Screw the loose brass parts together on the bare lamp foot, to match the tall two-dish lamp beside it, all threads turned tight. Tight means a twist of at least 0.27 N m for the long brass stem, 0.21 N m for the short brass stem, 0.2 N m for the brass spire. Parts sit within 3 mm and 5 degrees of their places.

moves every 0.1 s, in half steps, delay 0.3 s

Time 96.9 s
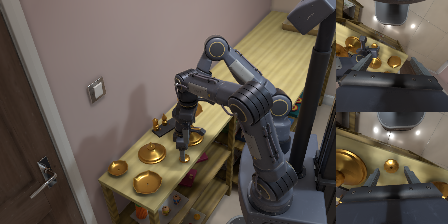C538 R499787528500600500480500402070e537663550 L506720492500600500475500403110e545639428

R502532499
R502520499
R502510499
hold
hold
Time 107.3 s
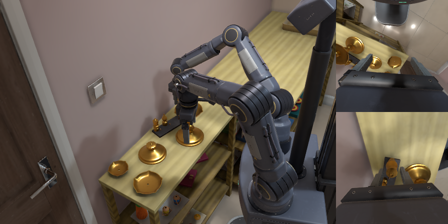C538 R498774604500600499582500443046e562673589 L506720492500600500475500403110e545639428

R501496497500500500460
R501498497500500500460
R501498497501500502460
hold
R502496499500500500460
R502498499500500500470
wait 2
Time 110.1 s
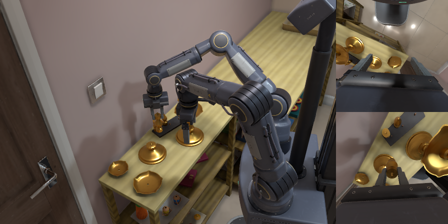C538 R469753553500600500599500514030e543670572 L506720492500600500475500403110e545639428

R485504481498492501500
R494500492500496500500 L503498501
hold
hold
hold
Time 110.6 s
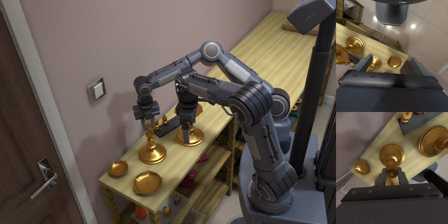C538 R460756541500600500596500529030e532677564 L506720492500600500475500403110e545639428

R503496501
hold
R504496502
hold
hold
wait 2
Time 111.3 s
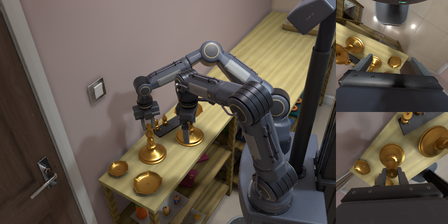C538 R460756541500600500596500529030e533677564 L506720492500600500475500403110e545639428

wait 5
R501498497
hold
hold
hold
R503500498
R503506498
R503510498
R502510499
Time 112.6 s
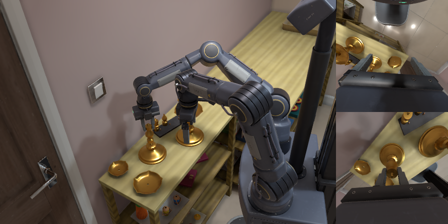C538 R460756541500600500596500529030e532677564 L506720492500600500475500403110e545639428

R502510499
R503508501500508500500
R502504499500546500500
R503502498500586500500
R501502497500606500500e498494487
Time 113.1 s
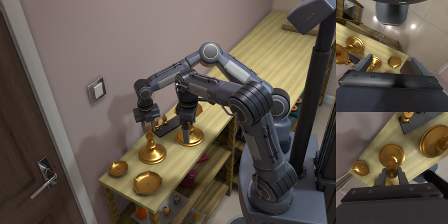C538 R460759541500600500596500528030e532678564 L506720492500600500475500403110e545639428

R501502497500610500500
R502502499500612500500
R502502499500612500500
R502502499500612500500
R502502499500614500500
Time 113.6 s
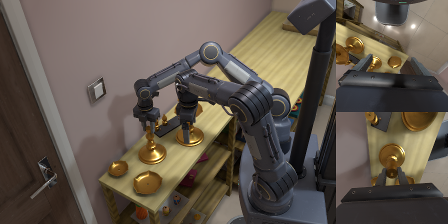C538 R460759541500600500586500448030e532676561 L506720492500600500475500403110e545639428

R502502499500612500500
R502502499500612500500
R502502499500614500500
R502502499500612500500e497494481
R502502499500612500500
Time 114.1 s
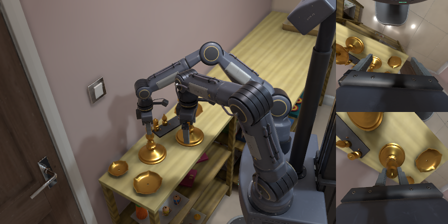C538 R460759541500600500500500400030e532672555 L506720492500600500475500403110e545639428

R502502499500614500500
R502502499500612500500
R502502499500610500500
R502502499500612500500
R503502498500614500500
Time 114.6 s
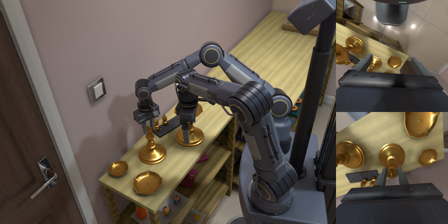C538 R460759541500600500410500457030e532668548 L506720492500600500475500403110e545639428

R503502498500612500500
R503502498500610500500e493500476
R503502498500612500500
R503502498500612500500
R503502498500612500500
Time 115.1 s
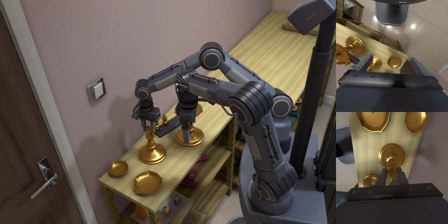C538 R460759541500600500411500546030e531667541 L506720492500600500475500403110e545639428

R503502498499604498500
R503502498500566500500
R503502498500524500500
hold
hold
